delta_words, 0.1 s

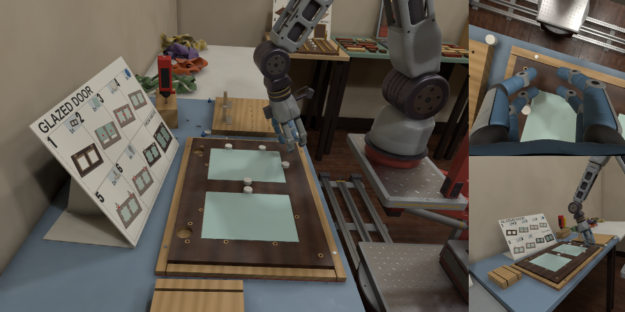R 188 466 849, 34 93 10, 31 -1 -95, 31, tips 19 -23 147, 18 23 147, -18 24 148, -18 -23 147. Base. Camera 1356, 3 53 85, 100 -5 0

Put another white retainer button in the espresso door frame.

R right 23 up 5 away 53 tipaway 1 cw 10 tipright 2 open 1t500500500i500501500m500500499r500499500 B500500500
